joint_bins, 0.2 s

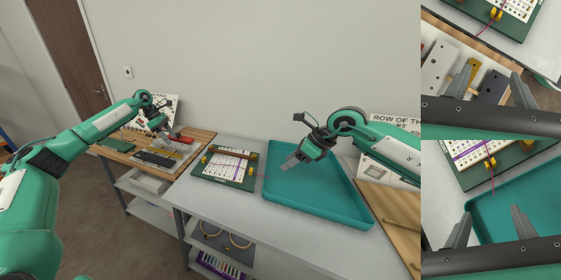R joints 90 37 -70 98 -83 82 -9, 619 -84 952, 15 44 -88, 95 -32 0, 60. L joints 88 65 -68 83 -71 93 -50, 628 421 951, 13 -45 -88, -96 -29 0, 60. Torso joints 451. Base. Head 21 29. Camera 140 33 1269, 82 31 -48, 35 -94 0

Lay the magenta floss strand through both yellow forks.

done
